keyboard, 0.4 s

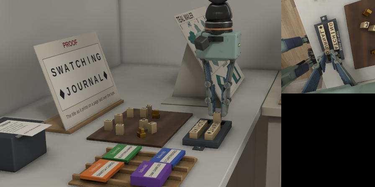R 179 311 1091, 1 100 -1, -93 1 37, 17. Camera 377, -1 24 97, 100 3 0

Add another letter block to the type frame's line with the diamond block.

> f17 s1 x6
